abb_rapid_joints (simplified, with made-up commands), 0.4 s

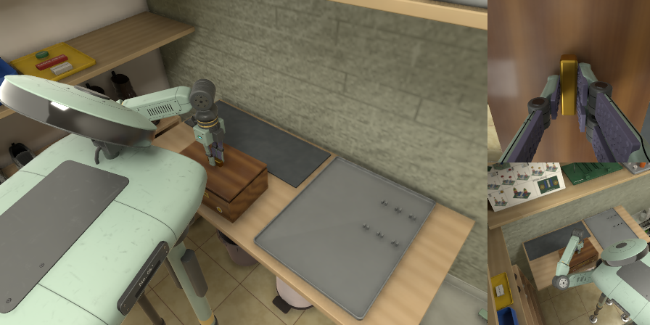R joints -74 109 53 132 51 102 -143, 500 0 137, 0 1 -100, 96 -27 0, 16. Torso joints 593. Base. Camera -162 -470 864, 64 35 -69, 41 -91 -8
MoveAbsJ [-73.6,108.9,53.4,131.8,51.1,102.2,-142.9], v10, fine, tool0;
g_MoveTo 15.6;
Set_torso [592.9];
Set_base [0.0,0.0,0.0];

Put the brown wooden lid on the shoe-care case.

MoveAbsJ [-73.8,108.3,54.6,132.9,52.1,101.3,-142.9], v30, fine, tool0;
g_MoveTo 7.6;
